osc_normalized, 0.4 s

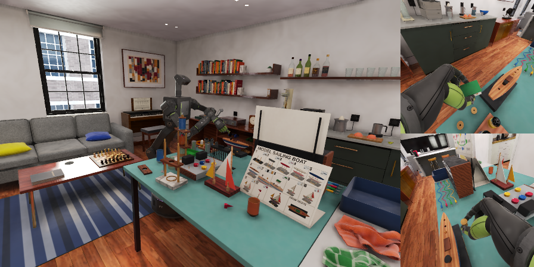R 614 -57 1004, 63 32 -71, 47 -88 1, 3, tips 15 34 124, 16 60 126, 7 45 65, -10 42 58, -22 41 52. L 473 154 986, 45 -46 -77, -71 -70 1, 17, tips 15 -25 124, 16 -69 125, 7 -45 62, -10 -43 56, -22 -42 51. Base. Camera 1094 -1716 1404, -40 88 -24, 91 42 3

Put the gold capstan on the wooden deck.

[0.382, 0.251, -0.238, -0.037, -0.002, -0.051, 1.00, 0.006, 0.024, -0.012, 0.004, -0.032, -0.014, 0.000, 0.001, -0.007, 0.000, 0.003, -0.007, -0.002, 0.006, -0.006, 0.000, 0.000, 0.000, 0.000, 0.000, 0.000, 0.97, 0.000, 0.000, 0.000, 0.000, 0.000, 0.000, 0.000, 0.000, 0.000, 0.000, 0.000, 0.000, 0.000, 0.000, 0.000, 0.000, 0.000, 0.000]
